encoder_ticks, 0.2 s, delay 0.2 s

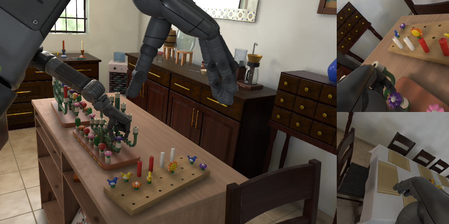R joints 116 54 -62 90 -96 109 -146, 438 -320 534, 0 0 -100, 100 0 0, 96, tips 15 -12 123, 21 106 124, 4 106 125, -13 107 122, -28 104 102. L joints 9 95 -32 118 54 -38 49, 386 434 111, 0 1 -100, -100 -5 0, 16, tips 15 -25 124, 16 -67 125, 6 -45 63, -10 -43 56, -22 -42 51. Torso joints 373. Base. Camera 352 -688 637, 19 92 -34, 98 -17 8
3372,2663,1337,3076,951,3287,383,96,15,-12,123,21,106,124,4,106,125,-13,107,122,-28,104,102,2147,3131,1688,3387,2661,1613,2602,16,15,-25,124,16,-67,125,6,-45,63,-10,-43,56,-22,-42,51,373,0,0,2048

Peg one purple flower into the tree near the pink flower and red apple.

3372,2663,1337,3076,950,3287,383,96,15,-12,123,21,106,124,4,106,125,-13,107,122,-28,104,102,2147,3132,1688,3388,2661,1613,2603,20,15,-22,124,16,-70,126,6,-44,63,-10,-43,56,-21,-41,51,373,0,0,2048
